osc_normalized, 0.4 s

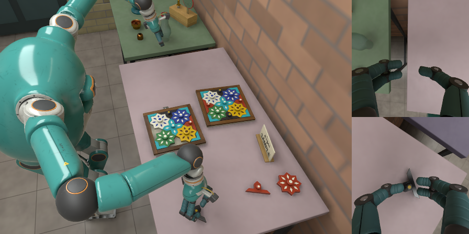R 511 -483 882, 12 -30 -94, -75 -65 11, 23, tips 0 -21 129, 12 19 130, -12 20 131. L 477 334 965, 30 15 -94, 10 -99 -12, 30, tips 0 24 129, 12 -23 131, -12 -23 130. Camera 386 -784 1742, 9 63 -77, 99 -14 1

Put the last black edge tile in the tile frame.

[0.001, 0.010, -0.130, -0.027, 0.004, 0.000, 0.66, 0.000, 0.020, -0.001, 0.000, -0.009, 0.003, 0.000, -0.016, -0.003, 0.000, 0.000, 0.000, 0.000, 0.000, 0.000, 0.52, 0.000, 0.000, 0.000, 0.000, 0.000, 0.000, 0.000, 0.000, 0.000]
